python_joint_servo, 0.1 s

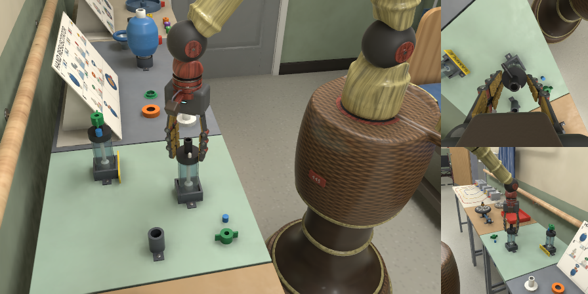R joints 16 10 35 93 0 42 129, 550 -145 151, 1 0 -100, -58 81 -1, 57. Torso joints 188. Camera 976 507 759, -50 -62 -61, -79 61 4
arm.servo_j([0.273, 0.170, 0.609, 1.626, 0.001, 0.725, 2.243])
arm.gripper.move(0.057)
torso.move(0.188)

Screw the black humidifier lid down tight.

arm.servo_j([0.274, 0.170, 0.610, 1.628, 0.000, 0.724, 2.347])
arm.gripper.move(0.048)
